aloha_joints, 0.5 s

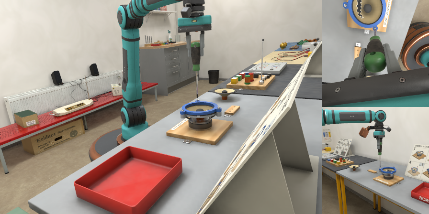R joints 5 7 82 0 91 -138, 731 -59 269, 0 0 -100, -73 -68 0, 31. Camera 1368 -647 346, -80 53 -30, 57 82 -8
[0.088, 0.131, 1.427, 0.002, 1.583, -2.406, 0.28]

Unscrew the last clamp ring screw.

[0.136, 0.163, 1.390, 0.003, 1.582, -1.285, 0.20]
